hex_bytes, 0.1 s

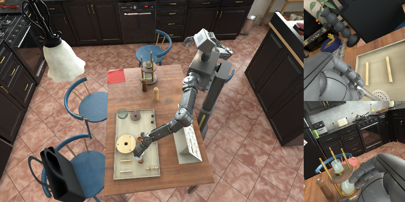R 330 1122 1466, -46 50 -73, -84 0 54, 27, tips 13 20 105, 18 59 106, 3 59 106, -11 60 102, -23 61 92. L -110 1343 470, 0 100 0, 82 0 57, 0, tips 13 -33 104, 21 -47 106, 5 -42 104, -8 -36 47, -19 -35 43. Base. Camera 1516, 0 81 58, 100 0 0

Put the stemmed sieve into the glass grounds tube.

800800800800800800A9E80080080080080080080080080080080080080080080091C8507A08058058BBFFF800800800800800800800800800800800800800800800800800800
